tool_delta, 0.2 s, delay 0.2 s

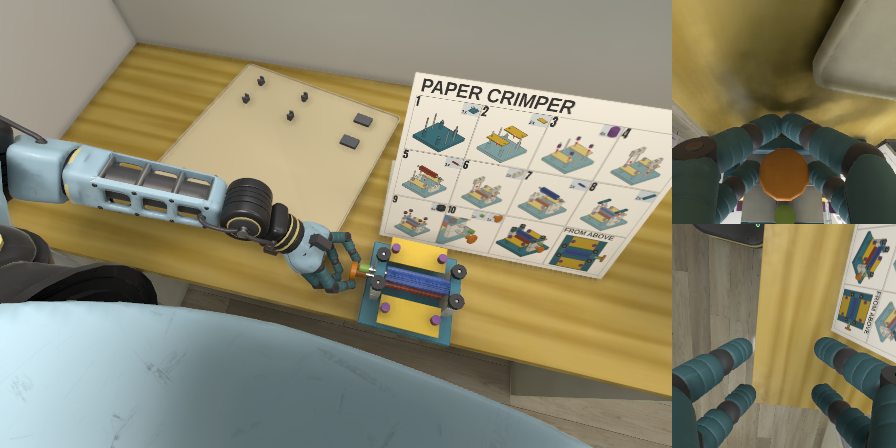R 411 292 80, 0 100 0, 9 0 100, 40, tips 19 -28 131, 19 28 131, -19 28 131, -19 -28 132. L 14 567 191, 63 76 -15, 23 0 97, 0, tips 19 5 131, 19 -8 130, -19 -24 131, -19 24 131. Base. Head 19 63. Camera 597, 0 89 45, 100 0 0

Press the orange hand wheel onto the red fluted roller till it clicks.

R500500500500500500499i500500500m500500500r500500500 L497500502t500498499i500503498m500506498r500494498 B500500500
